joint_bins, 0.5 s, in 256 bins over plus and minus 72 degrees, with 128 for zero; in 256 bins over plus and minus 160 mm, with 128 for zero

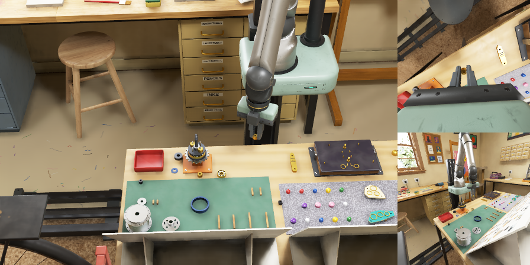R joints 1 19 -16 135 12 27 -1, 377 -93 80, 1 0 -100, 43 90 0, 12. Torso joints 532. Base. Camera 1534 -255 1266, -70 -1 -71, 2 100 -3

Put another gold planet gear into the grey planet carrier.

141 125 117 109 126 150 130 20 128 128 128 128
